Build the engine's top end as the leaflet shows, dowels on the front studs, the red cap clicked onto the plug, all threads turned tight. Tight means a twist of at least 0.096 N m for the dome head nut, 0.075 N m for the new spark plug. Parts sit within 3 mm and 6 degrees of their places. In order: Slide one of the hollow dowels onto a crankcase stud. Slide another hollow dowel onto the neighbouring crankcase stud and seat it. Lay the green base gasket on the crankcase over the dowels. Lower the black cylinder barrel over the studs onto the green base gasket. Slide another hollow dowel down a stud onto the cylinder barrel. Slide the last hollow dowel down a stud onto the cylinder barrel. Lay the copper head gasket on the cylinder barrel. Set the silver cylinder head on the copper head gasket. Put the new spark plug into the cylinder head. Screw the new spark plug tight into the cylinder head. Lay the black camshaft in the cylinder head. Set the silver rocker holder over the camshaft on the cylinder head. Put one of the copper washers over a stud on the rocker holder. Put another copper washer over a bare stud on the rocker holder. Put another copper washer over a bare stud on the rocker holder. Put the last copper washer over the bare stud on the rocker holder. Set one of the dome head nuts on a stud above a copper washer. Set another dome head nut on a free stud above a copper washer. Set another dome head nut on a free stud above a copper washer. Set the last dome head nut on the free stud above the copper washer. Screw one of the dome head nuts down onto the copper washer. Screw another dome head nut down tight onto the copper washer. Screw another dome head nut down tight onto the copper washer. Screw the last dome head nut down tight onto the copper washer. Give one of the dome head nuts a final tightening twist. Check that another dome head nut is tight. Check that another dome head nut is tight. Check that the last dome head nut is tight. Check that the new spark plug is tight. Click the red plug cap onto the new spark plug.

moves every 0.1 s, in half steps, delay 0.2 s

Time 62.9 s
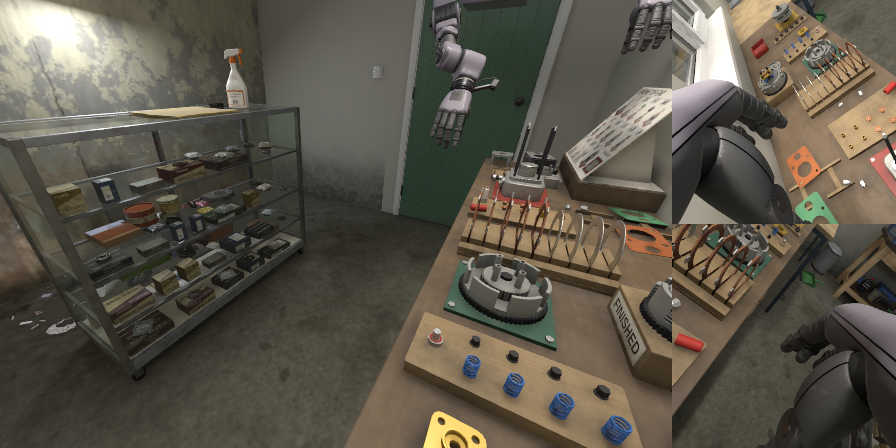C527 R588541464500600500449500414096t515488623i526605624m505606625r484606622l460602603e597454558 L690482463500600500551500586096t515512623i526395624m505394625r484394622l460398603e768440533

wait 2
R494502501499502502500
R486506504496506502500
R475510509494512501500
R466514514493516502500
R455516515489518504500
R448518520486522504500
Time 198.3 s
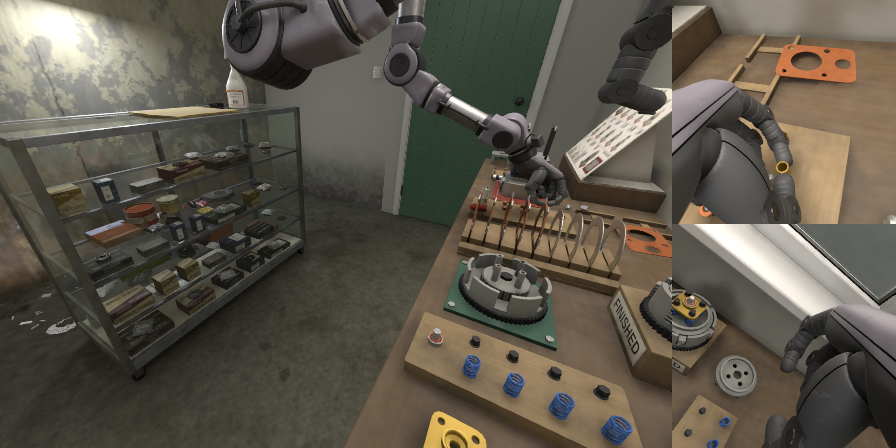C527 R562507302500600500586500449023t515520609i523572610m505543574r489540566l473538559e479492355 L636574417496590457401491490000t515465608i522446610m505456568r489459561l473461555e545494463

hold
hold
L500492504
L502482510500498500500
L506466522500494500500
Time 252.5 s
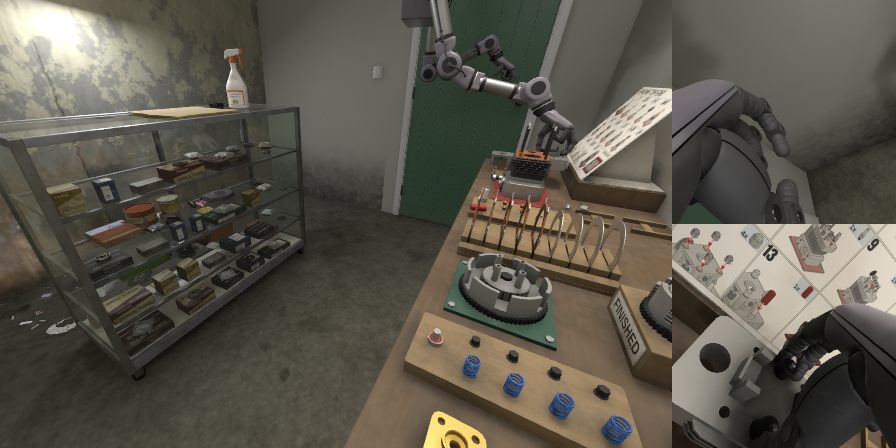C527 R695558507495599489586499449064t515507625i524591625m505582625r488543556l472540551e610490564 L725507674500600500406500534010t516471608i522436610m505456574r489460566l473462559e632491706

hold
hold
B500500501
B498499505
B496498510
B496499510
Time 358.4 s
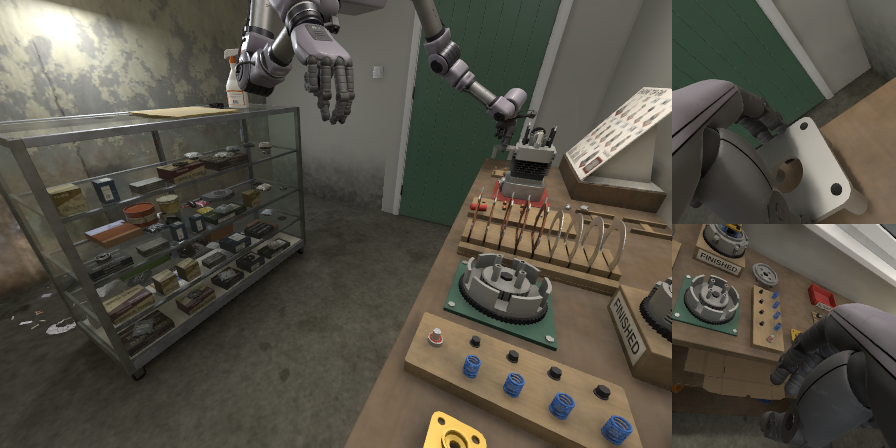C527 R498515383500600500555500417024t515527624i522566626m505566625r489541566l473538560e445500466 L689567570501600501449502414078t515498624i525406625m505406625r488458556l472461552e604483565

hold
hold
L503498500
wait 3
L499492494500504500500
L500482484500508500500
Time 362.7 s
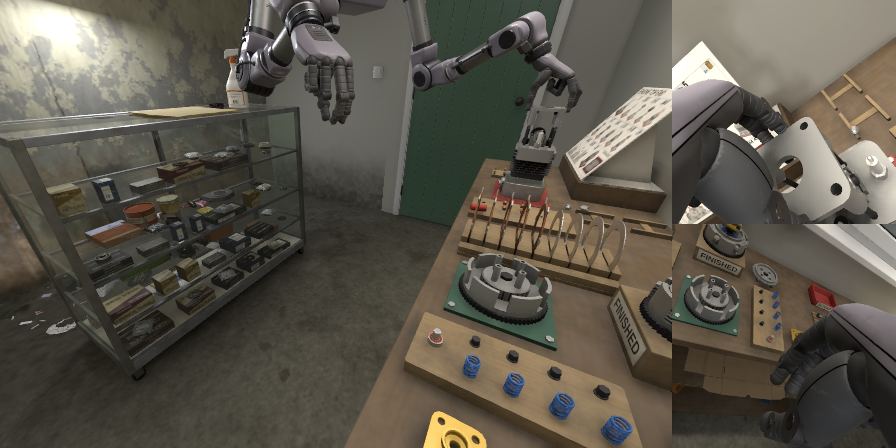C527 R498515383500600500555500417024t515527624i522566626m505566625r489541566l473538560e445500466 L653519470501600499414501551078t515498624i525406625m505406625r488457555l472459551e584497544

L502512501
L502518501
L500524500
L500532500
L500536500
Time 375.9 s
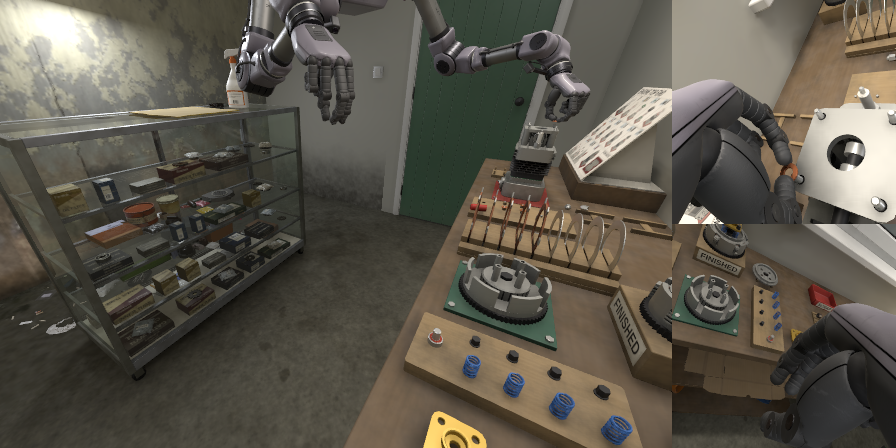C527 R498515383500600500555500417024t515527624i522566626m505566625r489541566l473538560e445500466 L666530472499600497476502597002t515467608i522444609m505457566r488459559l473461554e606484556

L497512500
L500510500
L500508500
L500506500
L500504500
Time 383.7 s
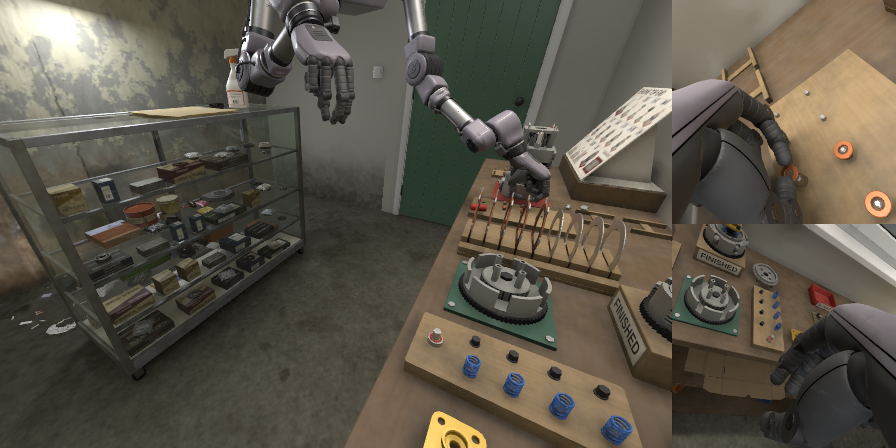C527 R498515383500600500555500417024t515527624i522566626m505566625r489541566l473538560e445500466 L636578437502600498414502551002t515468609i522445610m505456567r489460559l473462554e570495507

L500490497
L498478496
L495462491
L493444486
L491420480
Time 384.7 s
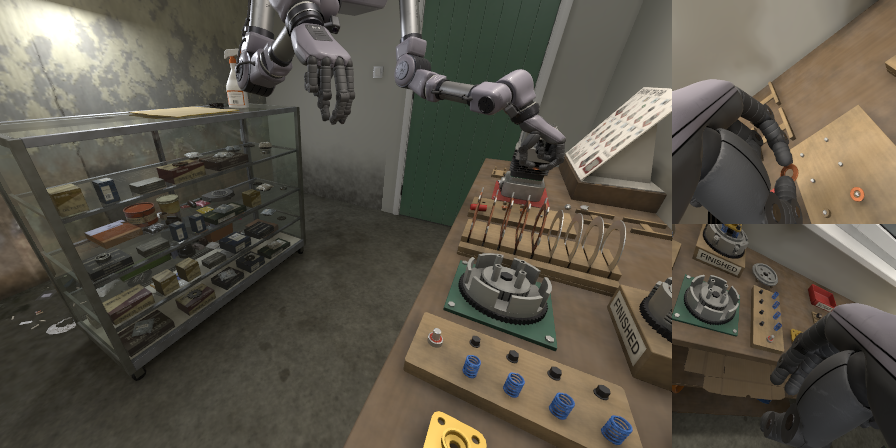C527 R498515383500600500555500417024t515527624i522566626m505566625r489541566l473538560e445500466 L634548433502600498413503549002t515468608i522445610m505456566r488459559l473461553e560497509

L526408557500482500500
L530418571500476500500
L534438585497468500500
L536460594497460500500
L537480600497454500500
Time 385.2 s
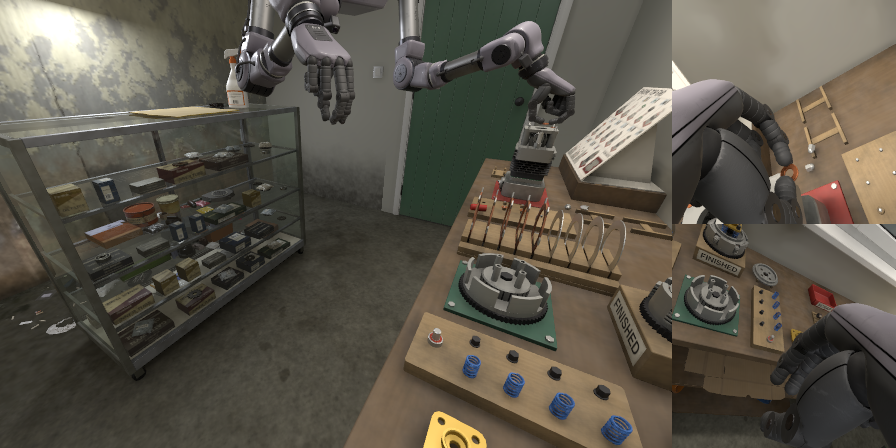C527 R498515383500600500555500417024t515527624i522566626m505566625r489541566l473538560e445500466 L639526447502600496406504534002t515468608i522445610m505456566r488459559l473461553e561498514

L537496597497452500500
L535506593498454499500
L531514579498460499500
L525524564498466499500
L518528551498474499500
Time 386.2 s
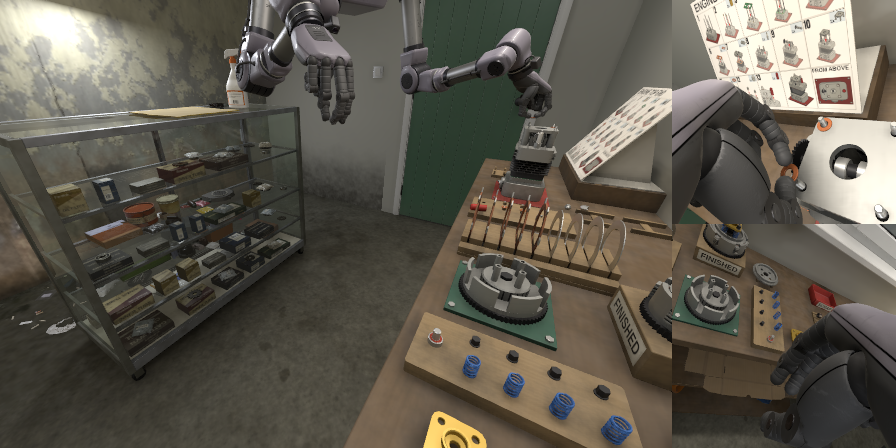C527 R498515383500600500555500417024t515527624i522566626m505566625r489541566l473538560e445500466 L652528482506600494403504475002t515468608i522445610m505456566r488459559l473461553e572501539

hold
L498506499t502495498m500500499r500499500l500499500
L498512499
L497516500
L499514502
L500514500
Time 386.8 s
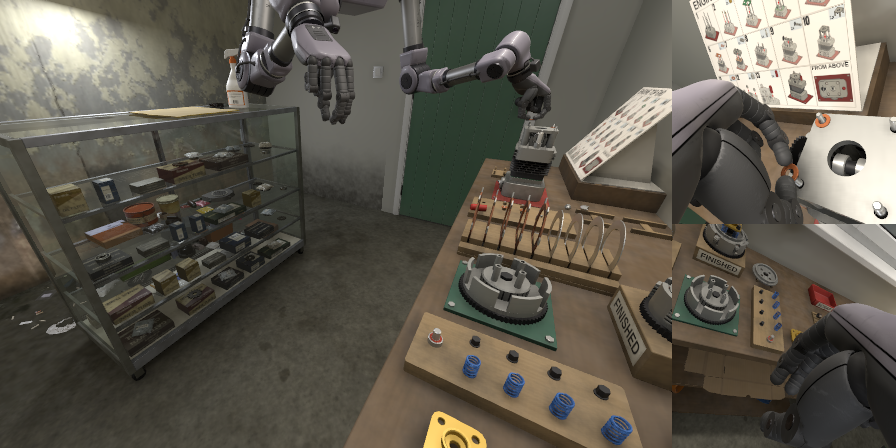C527 R498515383500600500555500417024t515527624i522566626m505566625r489541566l473538560e445500466 L652530482506600494403504476002t516468609i522445610m505456565r488458559l472461553e572501539

L500512500
L500510500
L500510500
L500508500
L500506500
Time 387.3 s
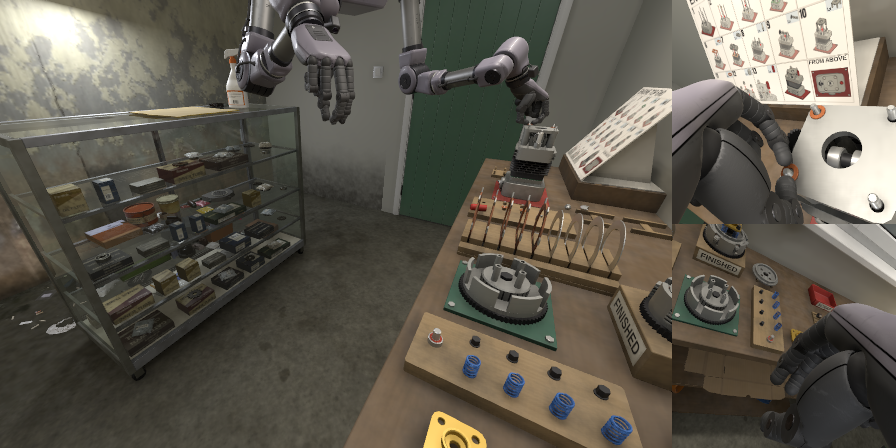C527 R498515383500600500555500417024t515527624i522566626m505566625r489541566l473538560e445500466 L652533482506600494403504476002t516468609i522445610m505456565r488458559l472460553e571501539

hold
L500504500499500502500
hold
L502504501500500500500
Lt502497499i500503498
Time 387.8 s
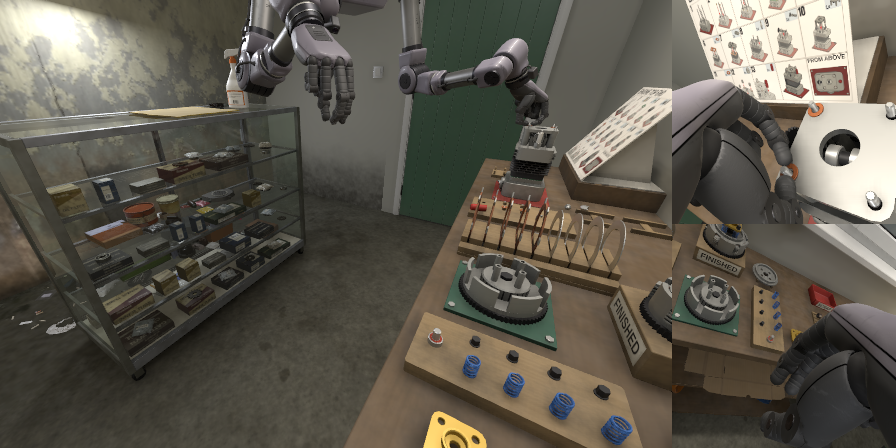C527 R498515383500600500555500417024t515527624i522566626m505566625r489541566l473538560e445500466 L652534482505600493403504475002t515468608i522445610m505456565r488458559l472460553e571501540

Lt501499500i500501500
Lt500501500i500499500
hold
Lt500501500i500498500
L500502500t500502500
Lt500504501i501496501
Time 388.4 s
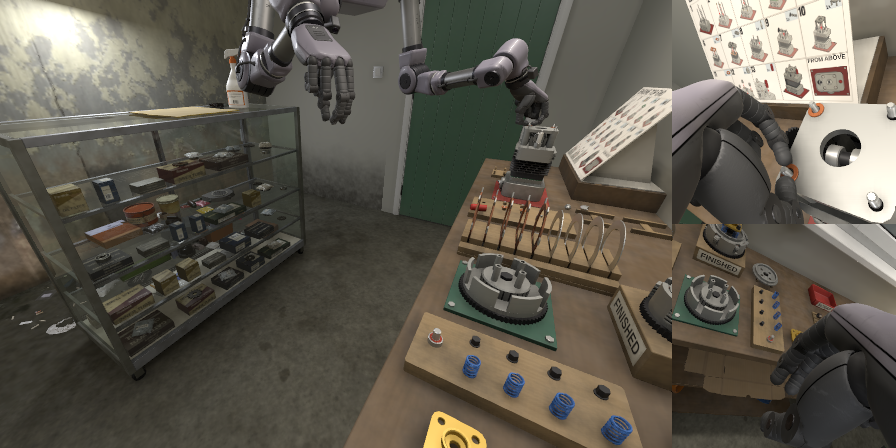C527 R498515383500600500555500417024t515527624i522566626m505566625r489541566l473538560e445500466 L652534482506600493403504475004t516469607i522444609m505456565r488458559l472460553e571501540

Lt500508502i501489501m500500503r500501502l500501502
Lt500510502i502486500m500501505r500501505l500501504
Lt500509501i501487499m500500506r500501505l500501504
Lt500507501i501496500m500500505r500501505l500501504
Li500502500m500500504
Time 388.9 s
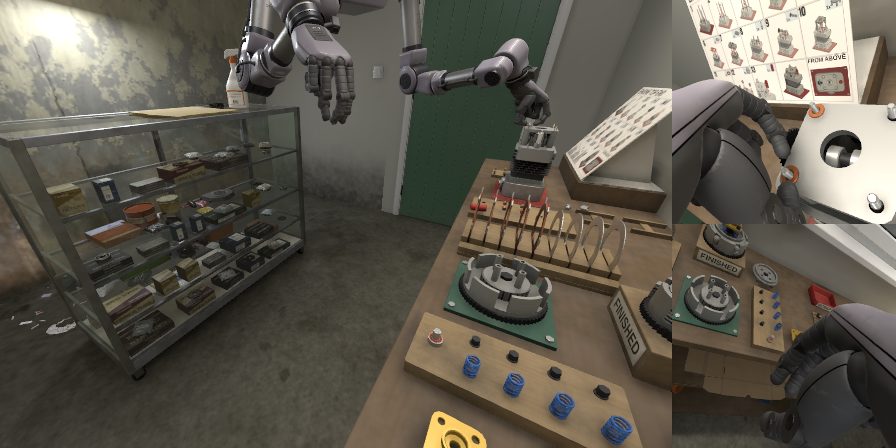C527 R498515383500600500555500417024t515527624i522566626m505566625r489541566l473538560e445500466 L652534482506600493403504475017t516476608i523432610m505457569r489459562l473461556e571501540

hold
Lt499502501i500503500
hold
Lt499501501
Lt499500501
hold
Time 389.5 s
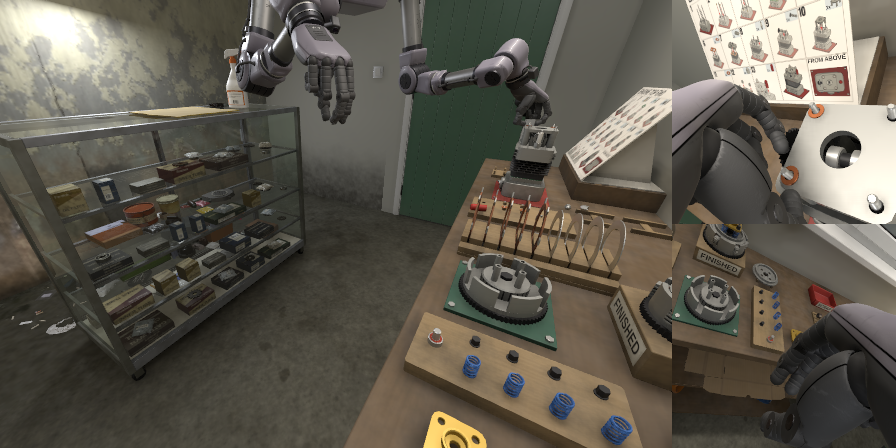C527 R498515383500600500555500417024t515527624i522566626m505566625r489541566l473538560e445500466 L652534482506600493403504475019t516479608i523433610m505457574r489460566l473462559e571501540

hold
Lt499500501
Lt499500502
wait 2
Lt499500501
L499504502
L499498502
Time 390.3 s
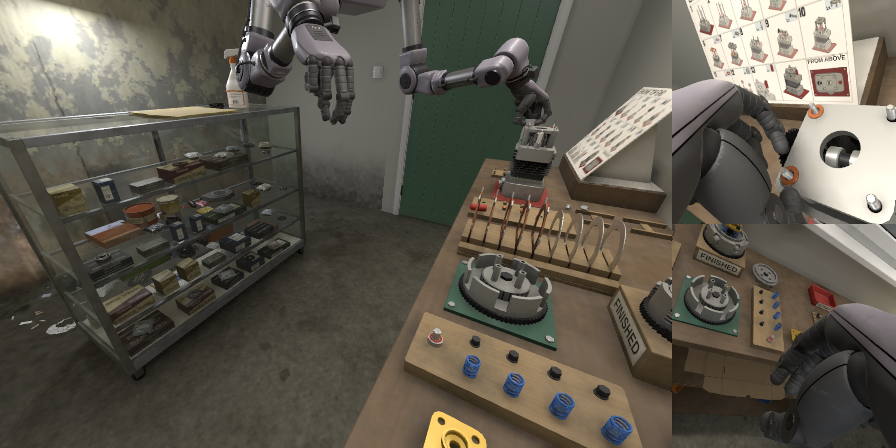C527 R498515383500600500555500417024t515527624i522566626m505566625r489541566l473538560e445500466 L652534482506600493403504475018t515477609i523433610m505457574r489460566l473462559e571501540

L499488502t499500501
L500470497500502500500
L500460490500506500500t501499499
L500470474501514498500t501498499
L497486459501524498500t501497499
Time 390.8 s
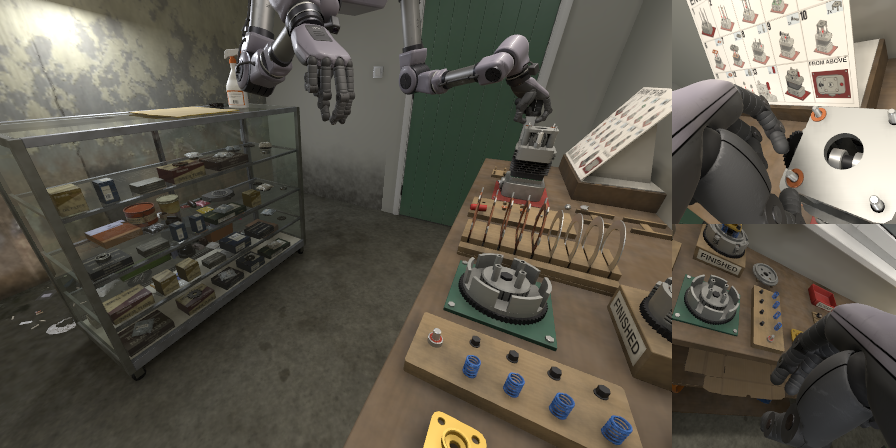C527 R498515383500600500555500417024t515527624i522566626m505566625r489541566l473538560e445500466 L652531482505600493403504476017t515477610i523433610m505457574r489460566l473462559e572501539

L497496441501534498500
L497498428503542500500
L496498414503550500500
L495500405501556498500
L491510404501560498500
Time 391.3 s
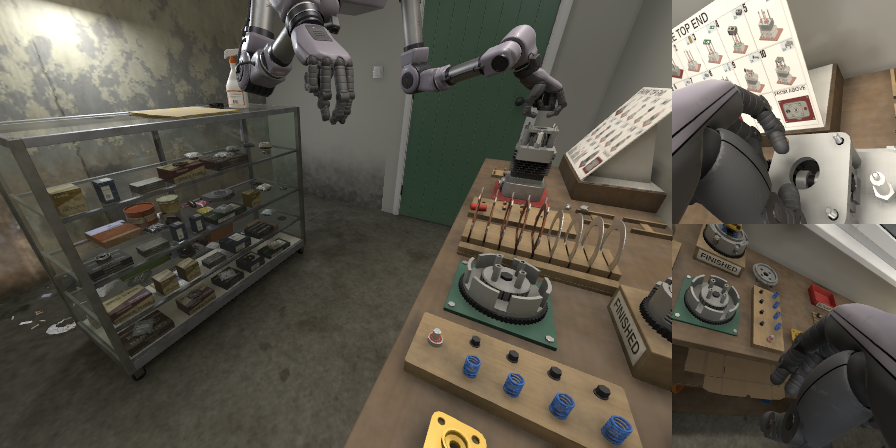C527 R498515383500600500555500417024t515527624i522566626m505566625r489541566l473538560e445500466 L651526467504600494400504506015t516474608i523433610m505457574r489460566l473462559e572500529

L485520410503560500500
L470544426503558500500
L456568443500556500500
L445590463500552500500
L442598476501548498500
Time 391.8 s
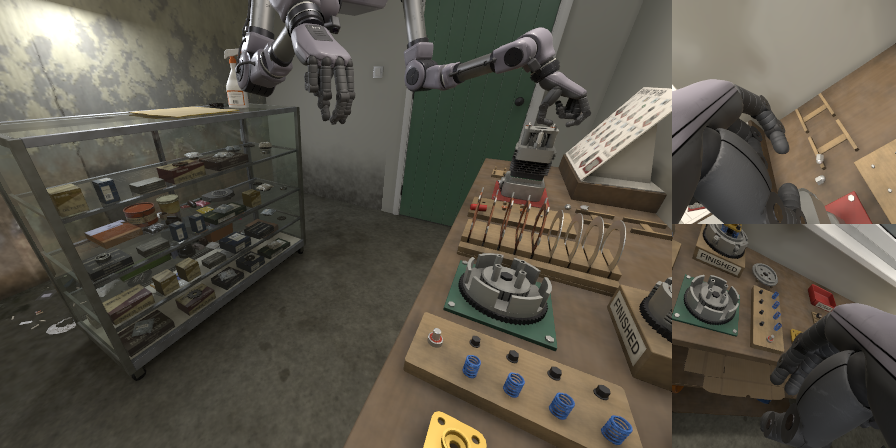C527 R498515383500600500555500417024t515527624i522566626m505566625r489541566l473538560e445500466 L646533444502600495418504557014t516474608i523433610m505457574r489460566l473462559e571499519

L438602481500546500500
L440602482500544500500
L443598484500542500500
L446590484502540501500
L455574486503532500500
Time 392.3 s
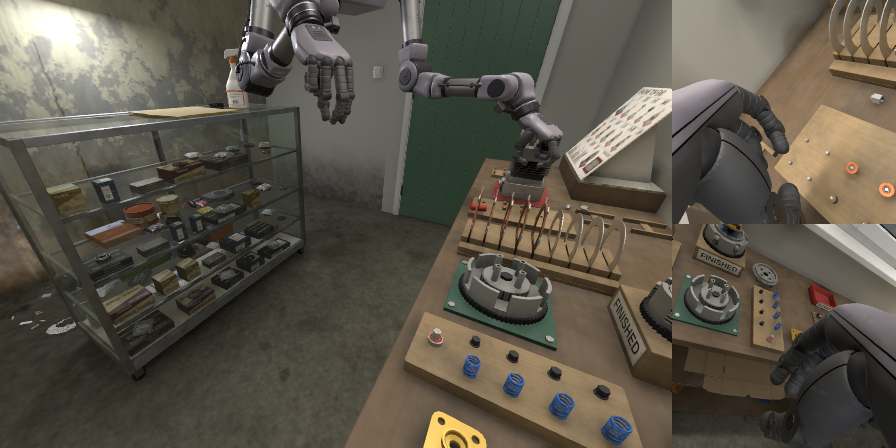C527 R498515383500600500555500417024t515527624i522566626m505566625r489541566l473538560e445500466 L632556438501600496447504585014t516474608i523433610m505457574r489460566l473462559e566499519

L465558489501526498500
L477540494500518500500
L487524497500510500500
L494510498500504500500
hold
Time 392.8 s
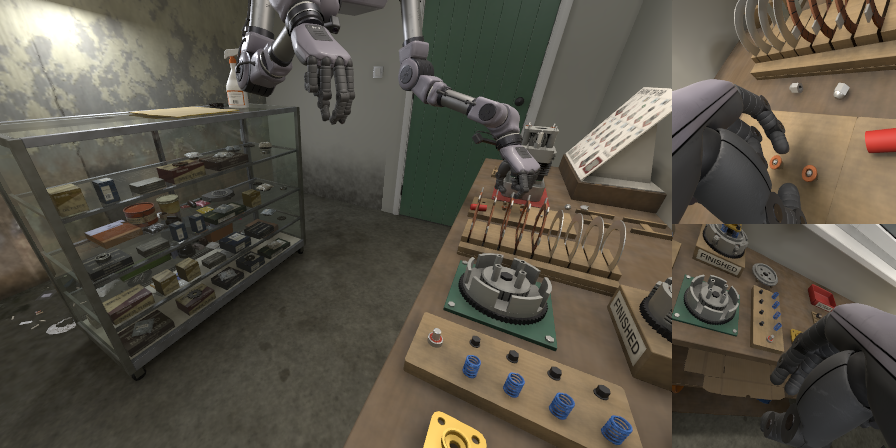C527 R498515383500600500555500417024t515527624i522566626m505566625r489541566l473538560e445500466 L621575434500600498473502596014t516474608i523433610m505457574r489460566l473462559e566498515

hold
hold
L501508496
L502516494
L503522490
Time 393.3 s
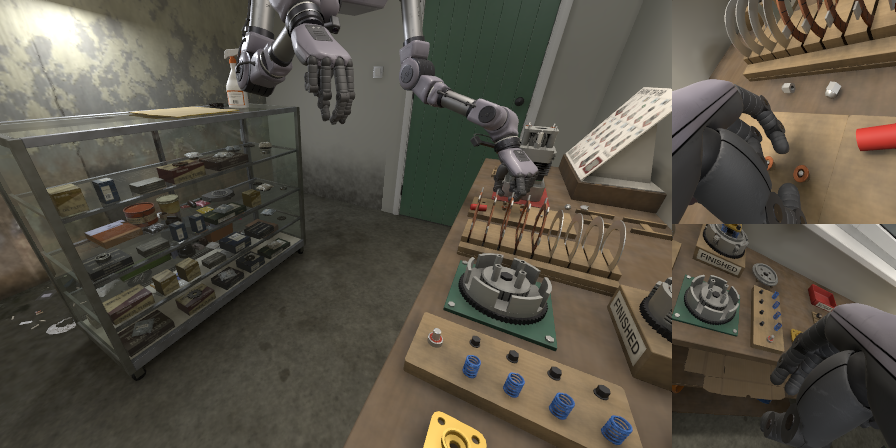C527 R498515383500600500555500417024t515527624i522566626m505566625r489541566l473538560e445500466 L620576434500600498475502597014t516474608i523433610m505457574r489460566l473462559e566498515

L503524490
L502520494
L501516498
hold
hold
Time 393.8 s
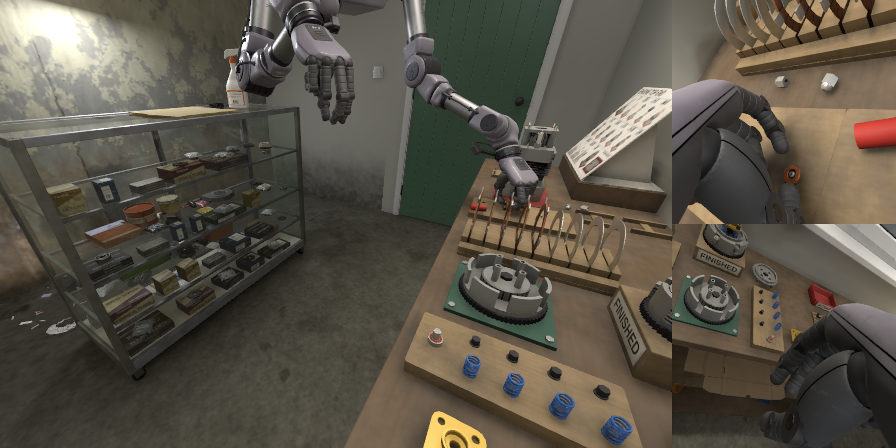C527 R498515383500600500555500417024t515527624i522566626m505566625r489541566l473538560e445500466 L621582432500600498475502597014t516474608i523433610m505457574r489460566l473462559e570496510

L500500500
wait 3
Lt500498500i500503500
Lt500497500i500505500
Lt500497500
Lt500497500i500505500
Lt500497500i500505500
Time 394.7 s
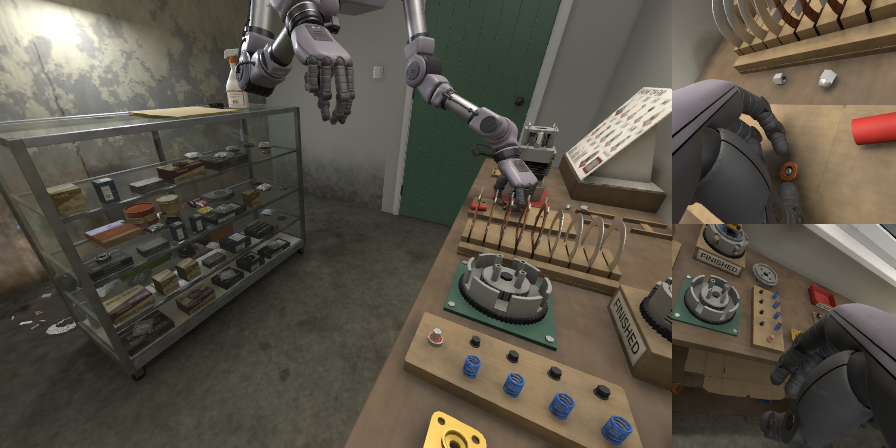C527 R498515383500600500555500417024t515527624i522566626m505566625r489541566l473538560e445500466 L621583432500600498475502597011t516472608i522437610m505457574r489460566l473462559e570496510

Li500505500
Lt500497500i500505500
Lt500497500i500505500
Lt500500499i500501499
Lt500498498i500502498m500500499r500500499
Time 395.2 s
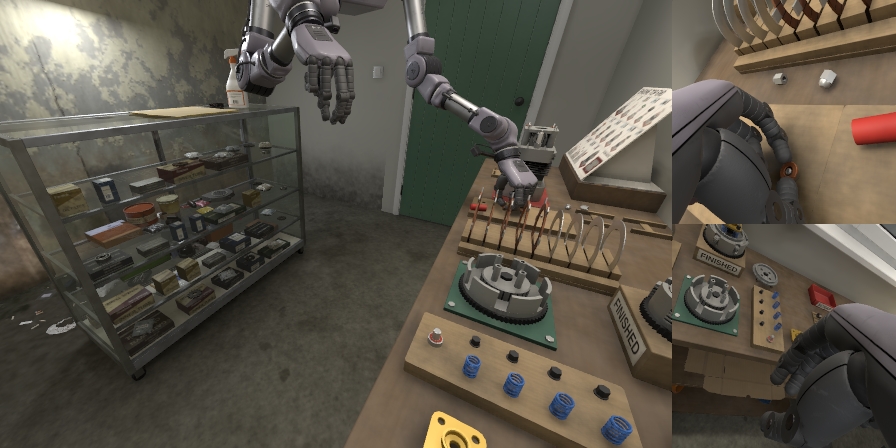C527 R498515383500600500555500417024t515527624i522566626m505566625r489541566l473538560e445500466 L621583432500600498475502597004t516469609i522443610m505457574r489460566l473462559e570496510

Lt501496498i500503497m500500497r500500497l500500497
Li500504499
L500498500m500500497r500500497
L500494500m500500497r500500497l500500498
L500490500m500500497l500500498
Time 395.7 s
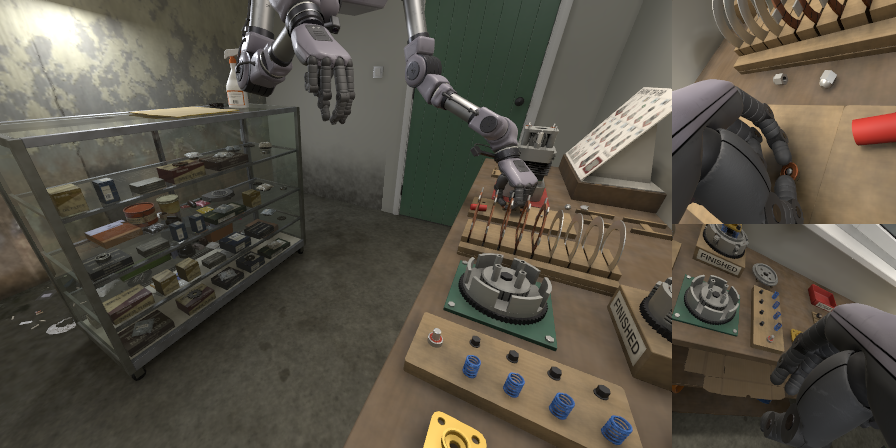C527 R498515383500600500555500417024t515527624i522566626m505566625r489541566l473538560e445500466 L621583432500600498475502597002t516468608i522444609m505457571r489460563l473462557e570496510

L500486500m500500497r500499498
L500484500
L500484500i500504498m500499498r500499498l500499499
L500488500
hold
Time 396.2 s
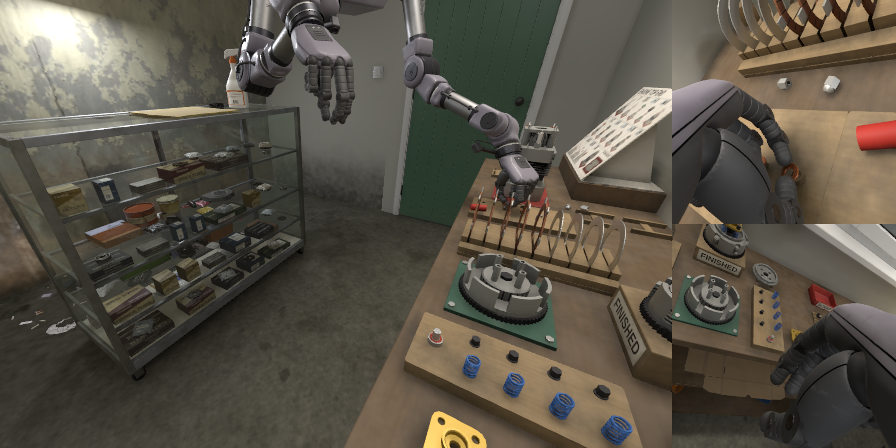C527 R498515383500600500555500417024t515527624i522566626m505566625r489541566l473538560e445500466 L621580432500600498475502597002t516468608i522445610m505457567r488459560l473462554e569497511

hold
hold
L503492503499498502500
L506478505499494502500
L514460511500486500500
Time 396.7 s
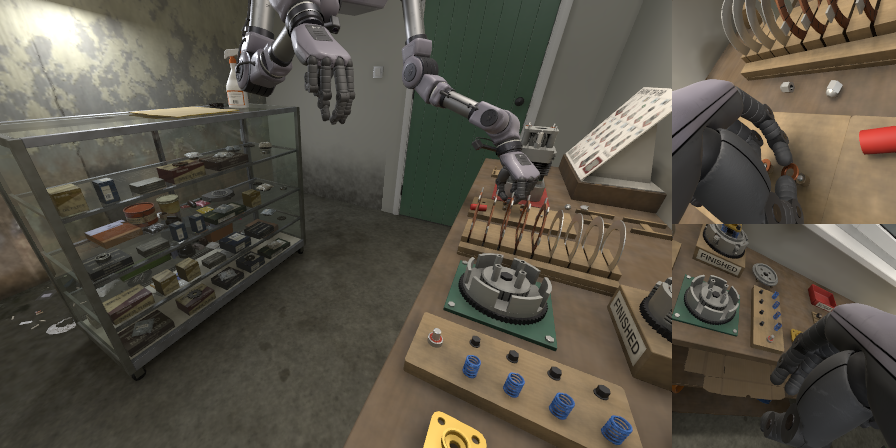C527 R498515383500600500555500417024t515527624i522566626m505566625r489541566l473538560e445500466 L621578432500600498475502597003t516468608i522445610m505456566r488459558l473461554e568497512

L521442515500478500500
L531422523500470500500
L537404528500464500500
L538398529502462501500
L540394530503460500500
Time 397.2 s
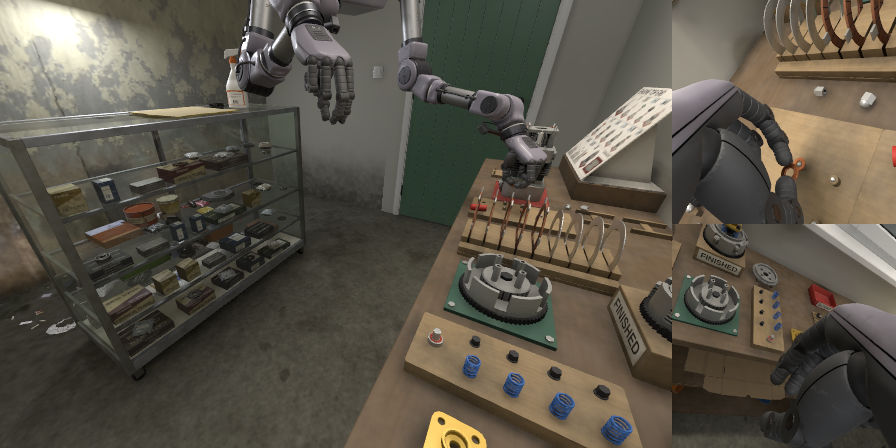C527 R498515383500600500555500417024t515527624i522566626m505566625r489541566l473538560e445500466 L626565436500600497459503591003t516468608i522445610m505456566r488459558l473461554e565499518

L543394533501458498500
L545400534500454500500
L549418538502450501500
L555434540502444501500
L558462543501442498500
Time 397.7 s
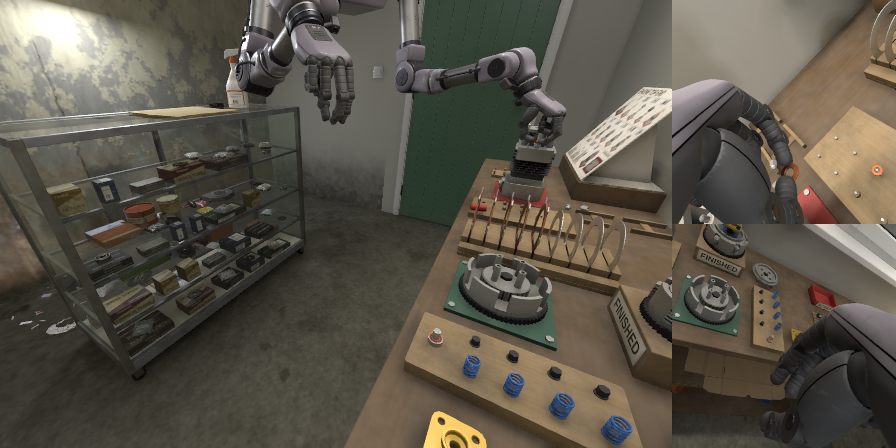C527 R498515383500600500555500417024t515527624i522566626m505566625r489541566l473538560e445500466 L638535445501600497425503566003t516468608i522445610m505456566r488459558l473461554e566500521

L557488541501444498500
L550500536502450501500
L544500531503458500500
L535500526501466498500
L525500520500474500500
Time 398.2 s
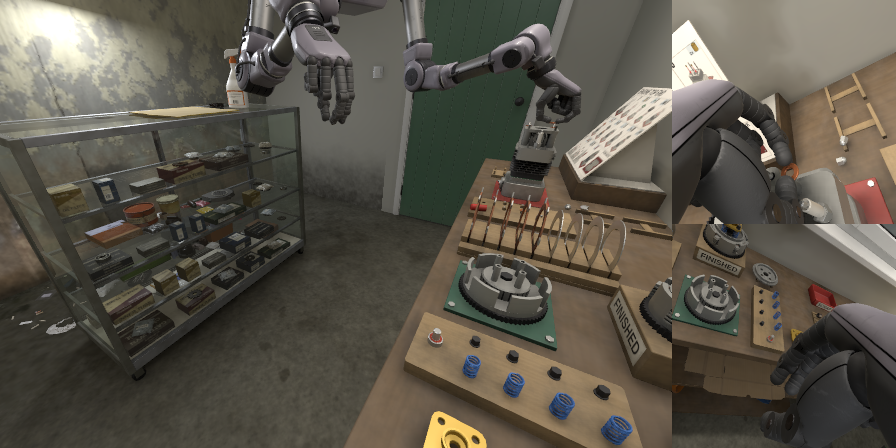C527 R498515383500600500555500417024t515527624i522566626m505566625r489541566l473538560e445500466 L651528455502600498403502525003t516468608i522445610m505456566r488459558l473461554e573499521

L517500514500482500500
L512500507501488498500
hold
hold
hold
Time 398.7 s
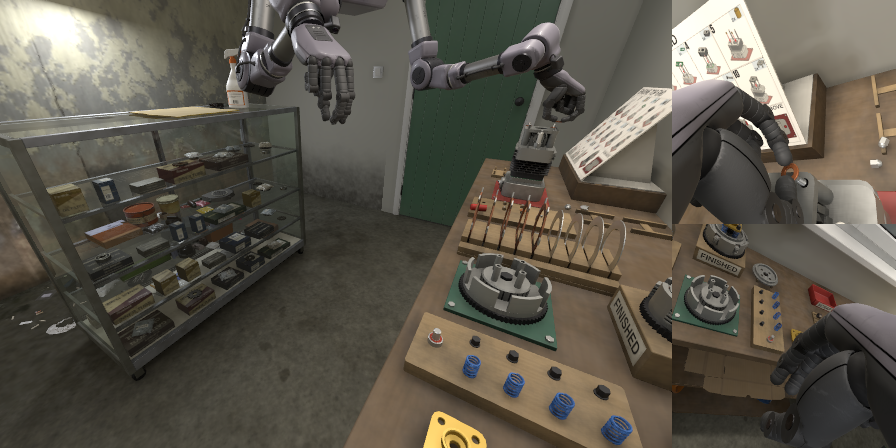C527 R498515383500600500555500417024t515527624i522566626m505566625r489541566l473538560e445500466 L658528460503600499400503502003t516468608i522445610m505456566r488459558l473461554e577497520

L500506500
L497512500502500501500
L497514500
L497514500
L500514500
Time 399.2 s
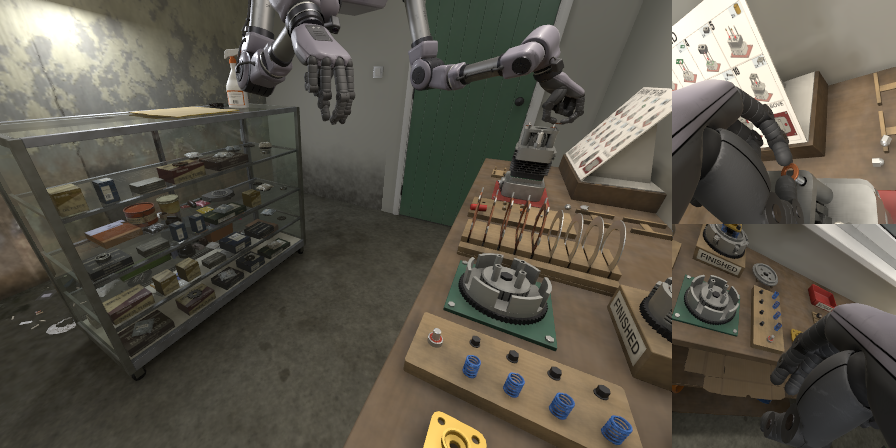C527 R498515383500600500555500417024t515527624i522566626m505566625r489541566l473538560e445500466 L658530460502600500400502502003t516468608i522445610m505456566r488459558l473461554e577497520

L500514500
L500510500
L500508500
L500508500
L500506500
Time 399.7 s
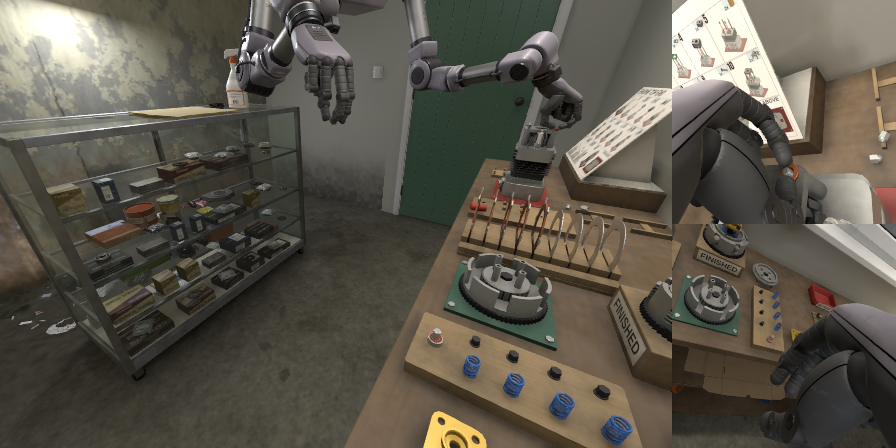C527 R498515383500600500555500417024t515527624i522566626m505566625r489541566l473538560e445500466 L658533460502600500400502502003t516468608i522445610m505456566r488459558l473461554e576498520

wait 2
Lt500498500i500502499
Lt500500501i500501500
Lt500501500i500499500
hold
Lt500502500i500498500
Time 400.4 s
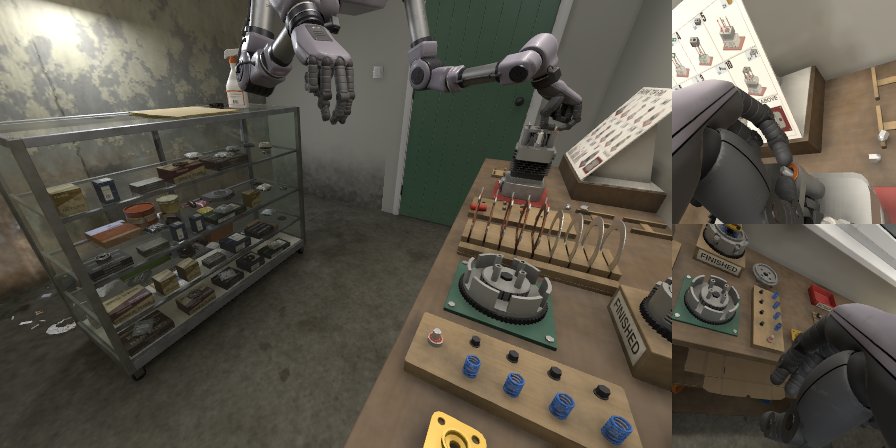C527 R498515383500600500555500417024t515527624i522566626m505566625r489541566l473538560e445500466 L658534460502600500400502502003t516468608i522445610m505456566r488459558l473461554e576498520

Lt500503500i500498500
Lt500507500i501493500
Lt500510500i501487500m500501504r500501504l500501503
Lt500510501m500500505r500501505l500501504
Li501495500m500500506r500501506l500501504
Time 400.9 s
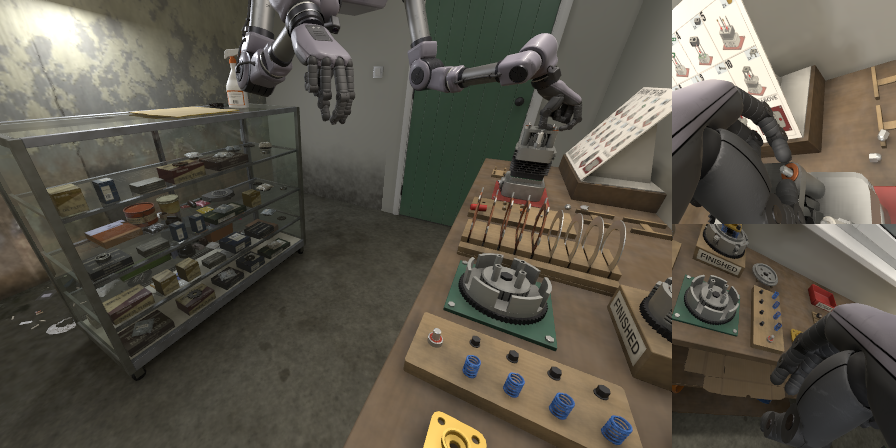C527 R498515383500600500555500417024t515527624i522566626m505566625r489541566l473538560e445500466 L658534460502600500400502502013t516475607i522437610m505456567r488459559l473462554e576498520

L500496500m500500504l500500503
L499490502i500502500m500500503r500500503
L498476499500502500500t500498500
L497462495500504500500t500495500m500500501l500500501
L490462487500510500500t500494500
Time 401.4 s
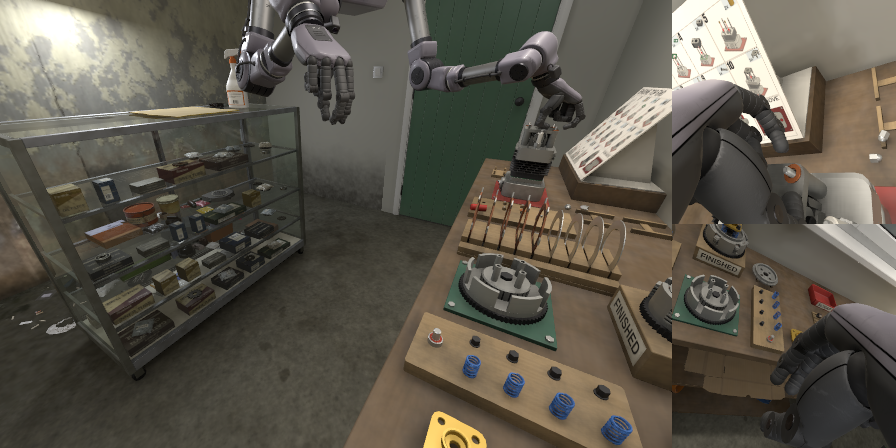C527 R498515383500600500555500417024t515527624i522566626m505566625r489541566l473538560e445500466 L657532461502600500400502502021t516481609i523432610m505456573r489460565l473462559e576498520

L481480476500522500500
L469494465500532500500
L461500455499540502500
L455510448499548502500
L450528444500554500500
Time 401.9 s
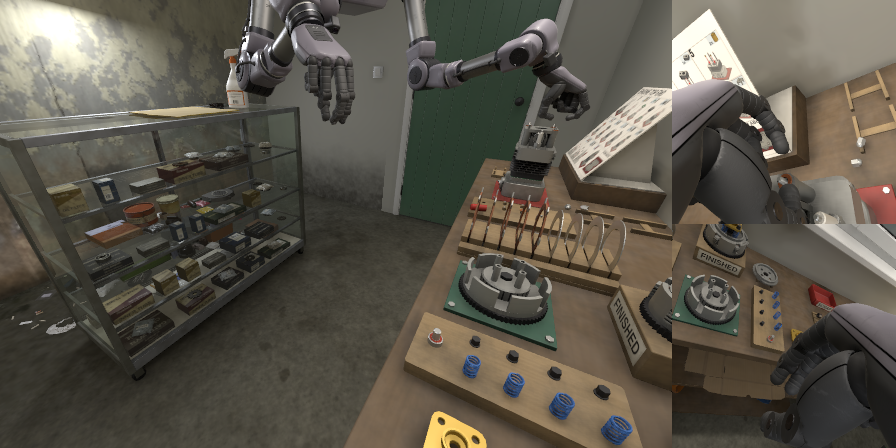C527 R498515383500600500555500417024t515527624i522566626m505566625r489541566l473538560e445500466 L652526454502600500402502521015t516475609i523433610m505456574r489460566l473462560e574498518

L450556444500554500500
L455582450497546500500
L461602455497540500500
L465612461499536502500
L470612465500534500500
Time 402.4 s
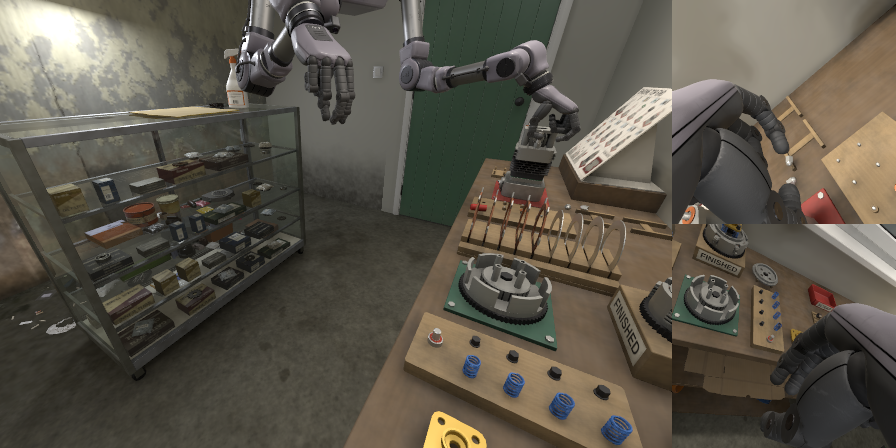C527 R498515383500600500555500417024t515527624i522566626m505566625r489541566l473538560e445500466 L640540440501600498422502563015t516475609i523433610m505456574r489460566l473462560e567498516

L471610466498532499500
L471602469497530500500
L478582474497524500500
L484560482500518500500
L489542488500512500500
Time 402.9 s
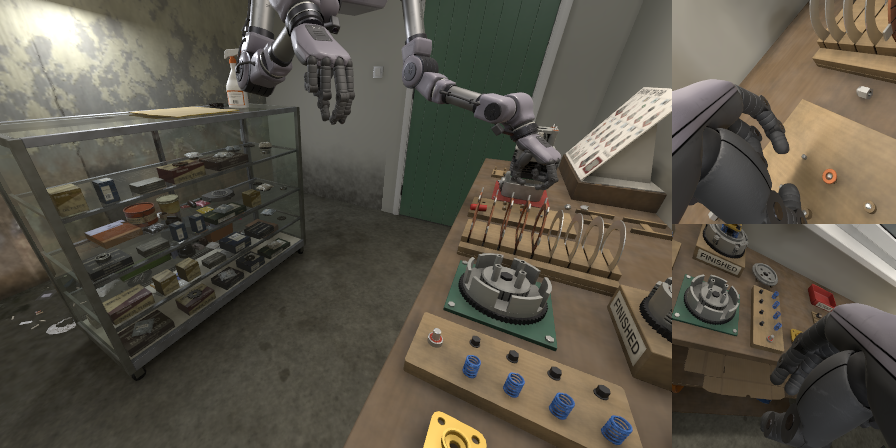C527 R498515383500600500555500417024t515527624i522566626m505566625r489541566l473538560e445500466 L632568430501600498444502583015t516475609i523433610m505456574r489460566l473462560e568497511

L494522495
hold
L500502500
hold
hold
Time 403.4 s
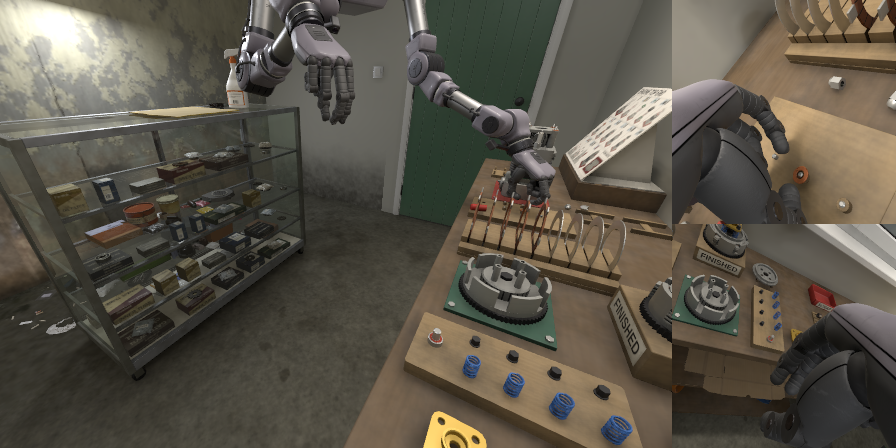C527 R498515383500600500555500417024t515527624i522566626m505566625r489541566l473538560e445500466 L630576428501600498451502587015t516475609i523433610m505456574r489460566l473462560e571494506

L503508497500502500500
L504516495
L505522494
L504524493
L501520496
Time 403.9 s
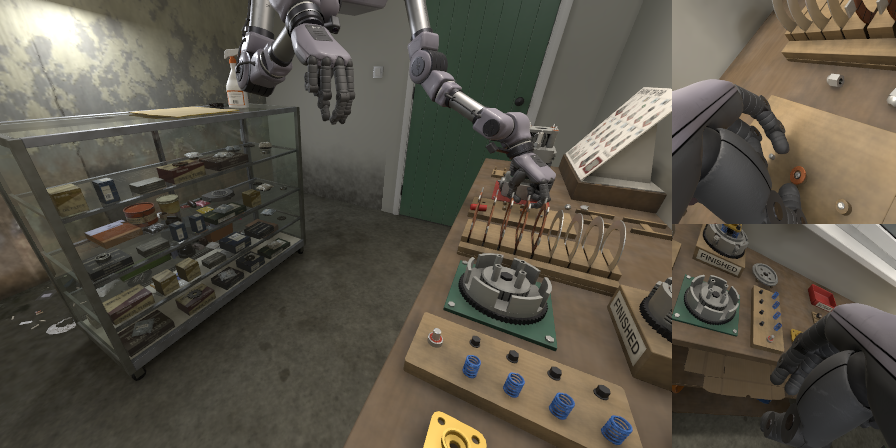C527 R498515383500600500555500417024t515527624i522566626m505566625r489541566l473538560e445500466 L630579427501600498451502587015t516475609i523433610m505456574r489460566l473462560e572493504

L501514498
hold
L500502500
hold
hold
